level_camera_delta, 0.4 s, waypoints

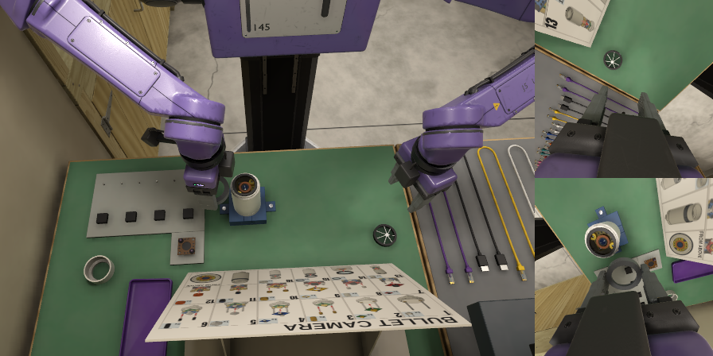R -103 649 319, -1 100 0, -11 0 -99, 59. L 267 674 323, 0 100 0, -42 0 91, 56. Base. Camera 796, 0 89 46, 100 0 0

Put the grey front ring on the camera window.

R558504522500434499495 L500501500 B500500500
